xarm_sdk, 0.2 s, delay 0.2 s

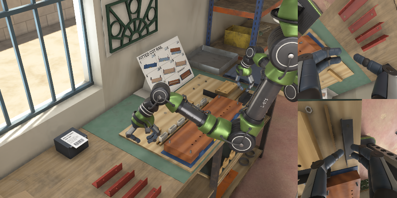R 410 -405 83, -22 0 -98, -98 -1 22, 16, tips 0 -17 145, 12 16 146, -12 16 146. L 500 432 194, 0 0 -100, 66 75 0, 26, tips 0 22 129, 12 -21 130, -12 -21 130. Base. Camera -137 1187 1033, 53 -66 -54, -79 -62 -2
right.set_servo_cartesian([410.2, -404.9, 83.2, 167.6, 0.0, -89.3])
right.set_gripper_position(110)
right.move_thumb(0.0, -17.4, 145.5)
right.move_index(11.5, 16.2, 146.3)
right.move_middle(-11.5, 15.9, 146.2)
left.set_servo_cartesian([500.2, 431.7, 194.3, -179.8, -0.1, 138.4])
left.set_gripper_position(176)
left.move_thumb(0.0, 22.2, 129.2)
left.move_index(11.5, -21.1, 130.2)
left.move_middle(-11.5, -20.7, 130.4)
base.move(0.0, 0.0, 0.0)

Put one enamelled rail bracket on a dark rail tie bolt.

right.set_servo_cartesian([409.7, -404.9, 71.7, 167.5, 0.0, -89.3])
right.set_gripper_position(109)
right.move_thumb(0.0, -17.1, 144.9)
right.move_index(11.5, 16.4, 146.2)
right.move_middle(-11.5, 16.1, 146.2)
left.set_servo_cartesian([500.6, 431.9, 194.2, -179.8, -0.1, 138.0])
left.set_gripper_position(178)
left.move_thumb(0.0, 22.4, 129.3)
left.move_index(11.5, -21.3, 130.3)
left.move_middle(-11.5, -21.0, 130.5)
